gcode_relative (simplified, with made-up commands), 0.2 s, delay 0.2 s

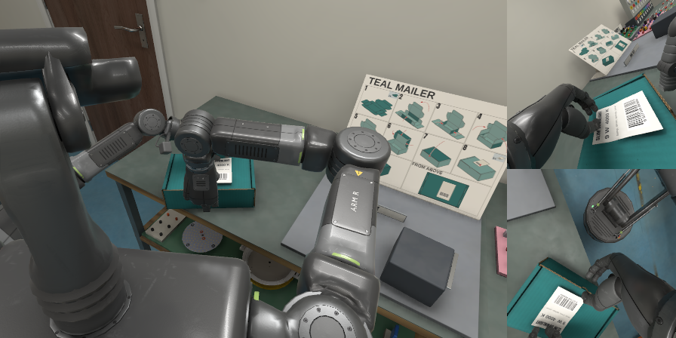R 460 -17 904, 71 9 -70, -70 -7 -71, 28, tips 15 25 124, 23 68 126, 6 69 125, -10 41 66, -21 39 60. L 615 -15 895, 17 -40 -90, -35 83 -43, 13, tips 15 -33 124, 23 -61 125, 7 -61 125, -10 -40 66, -21 -39 59. Base. Camera -83 -154 1441, 76 5 -65, 8 -100 3

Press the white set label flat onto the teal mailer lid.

T1 G91 G1 X3.7 Y5.8 Z-17.6 A-0.2 B-0.1 C0.1 S28.3
T2 G91 G1 X-13.9 Y-1.4 Z0.3 A0.0 B0.0 C0.0 S34.2
